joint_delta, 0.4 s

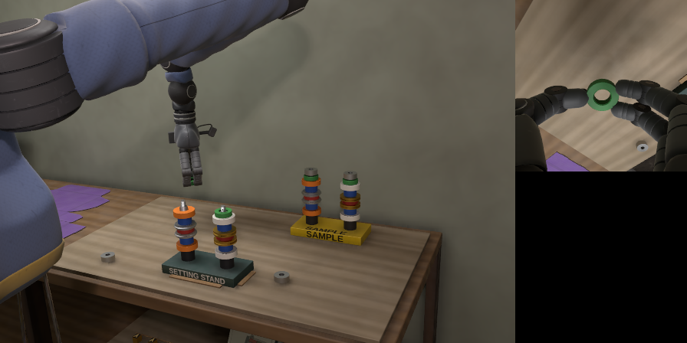R joints 104 23 -115 98 -68 9 -51, 782 -63 150, 1 0 -100, -81 -59 -1, 29, tips 0 -27 158, 15 26 160, -15 24 160. Torso joints 788. Base. Camera -484 -818 612, 88 38 -29, 38 -92 -5

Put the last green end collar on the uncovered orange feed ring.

R539570514640476497562485t500509497i500491496m500493496 B500500500
